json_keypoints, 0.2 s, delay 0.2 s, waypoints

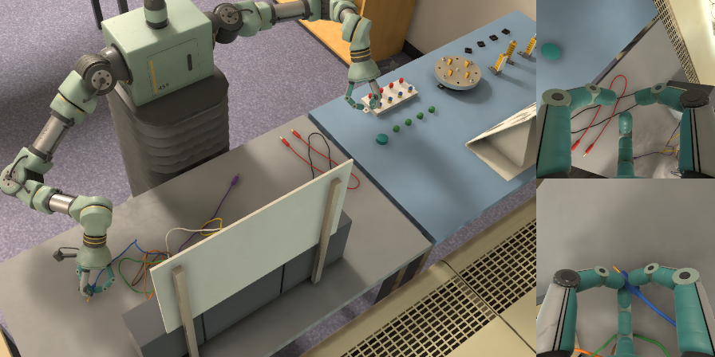R 474 -496 872, 39 -42 -82, -55 61 -57, 9, tips 0 -11 130, 13 5 132, -12 5 132. L 491 447 1089, 55 -8 -83, 82 -12 56, 26, tips 0 21 133, 18 -10 133, -18 -11 133. Base. Camera 1300 -538 2317, -49 37 -79, 57 82 3
{"right": {"points": [427.5, -445.3, 971.1, 481.8, -504.5, 880.8, 465.7, -486.7, 864.2], "thumb": [0.0, -10.5, 130.4], "index": [12.8, 5.3, 132.1], "middle": [-12.3, 5.4, 132.0]}, "left": {"points": [425.2, 457.5, 1188.3, 510.4, 444.6, 1101.7, 472.4, 450.2, 1075.8], "thumb": [0.0, 21.1, 132.7], "index": [18.2, -10.5, 132.7], "middle": [-18.4, -10.6, 132.9]}, "base": [0.0, 0.0, 0.000]}

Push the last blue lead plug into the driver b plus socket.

{"right": {"points": [428.1, -442.8, 982.6, 479.3, -500.4, 890.1, 468.4, -488.2, 878.6], "thumb": [0.0, -8.4, 130.4], "index": [-0.2, 2.3, 123.1], "middle": [0.8, 2.5, 123.0]}, "left": {"points": [425.6, 457.5, 1188.0, 511.0, 444.5, 1101.5, 472.9, 450.0, 1075.6], "thumb": [0.0, 20.5, 132.0], "index": [18.7, -10.6, 131.9], "middle": [-18.1, -9.9, 132.0]}, "base": [0.2, 0.0, 0.001]}
